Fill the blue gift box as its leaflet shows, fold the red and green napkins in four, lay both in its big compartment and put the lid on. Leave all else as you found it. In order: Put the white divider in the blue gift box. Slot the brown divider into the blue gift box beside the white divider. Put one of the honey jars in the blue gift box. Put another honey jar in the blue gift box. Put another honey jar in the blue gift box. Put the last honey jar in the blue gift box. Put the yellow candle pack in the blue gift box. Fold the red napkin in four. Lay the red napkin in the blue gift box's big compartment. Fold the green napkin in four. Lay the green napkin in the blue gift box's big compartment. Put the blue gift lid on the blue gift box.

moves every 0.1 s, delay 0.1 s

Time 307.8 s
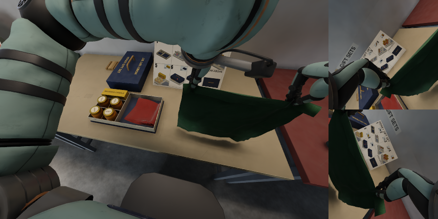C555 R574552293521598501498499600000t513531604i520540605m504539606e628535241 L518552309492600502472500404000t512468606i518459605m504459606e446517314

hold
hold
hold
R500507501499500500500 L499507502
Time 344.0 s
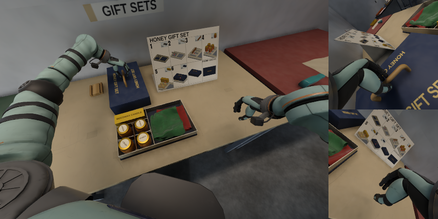C555 R569592309500600500496500600022t513522604i518557605m503556605e626570241 L436600385500600500406500467015t513475605i518448605m503448605e404558308

Lt499500500i500505500m500505500
Lt500501500i500505500m500505500
Li500505500
Lt501492498i500503499m500501499
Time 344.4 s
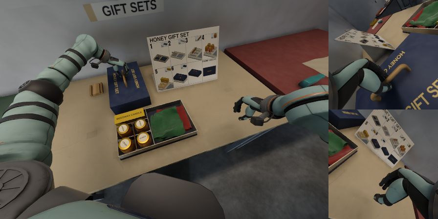C555 R569592309500600500496500600022t513522604i518557605m503556605e626570241 L436600385500600500406500467011t513475605i518452606m503452606e404558308

Lt502480493i499508496m500503497
Lt503471488i499514493m501506496
Lt503471487i499516492m501509496
Lt503474488i499517492
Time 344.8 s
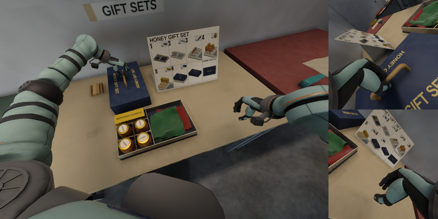C555 R569592309500600500496500600022t513522604i518557605m503556605e626570240 L436600385500600500406500467006t513471604i518453605m504452605e404558307

hold
Lm500509495
L500497498
L500496498
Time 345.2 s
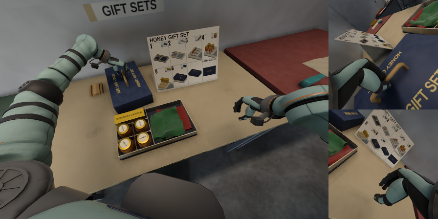C555 R569592309500600500496500600022t513522604i518557605m503556605e626570240 L436600385500600500406500467005t513471604i514453605m504453605e404558307

Lt502474488i503518491
hold
hold
hold
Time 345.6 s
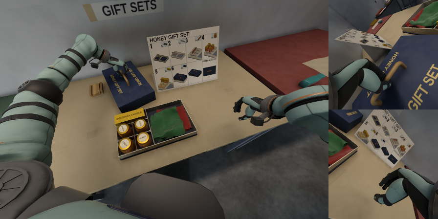C555 R569592309500600500496500600022t513522604i518557605m503556605e626570240 L436600385500600500406500467005t514470604i515452605m503454604e403558307

hold
hold
Lt500475488m501507497
hold
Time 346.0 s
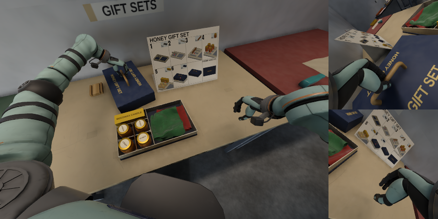C555 R569592309500600500496500600022t513522604i518557605m503556605e626570240 L436600385500600500406500467005t514470604i515452605m503454604e404558307

L501491498
L500479498
L501464497
L502451496
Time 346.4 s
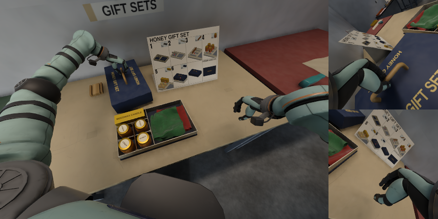C555 R569592309500600500496500600022t513522604i518557605m503556605e626570240 L436594384500600500406500467005t512471604i515453605m504453605e403556307

L508450488500498500500
L518462475500496500500
L527477464499493500500
L534489459499490500500
